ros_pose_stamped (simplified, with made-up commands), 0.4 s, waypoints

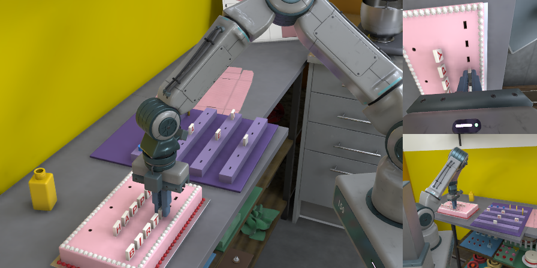R 563 -96 67, 0 -1 -100, -87 50 0, 7. Base. Camera 598 847 804, -11 -86 -50, -99 13 0
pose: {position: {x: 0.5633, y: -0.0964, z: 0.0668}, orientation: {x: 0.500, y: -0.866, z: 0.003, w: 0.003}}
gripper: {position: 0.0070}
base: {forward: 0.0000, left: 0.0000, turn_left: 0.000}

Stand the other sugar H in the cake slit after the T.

pose: {position: {x: 0.5636, y: -0.0956, z: 0.0634}, orientation: {x: 0.501, y: -0.865, z: 0.002, w: 0.002}}
gripper: {position: 0.0054}
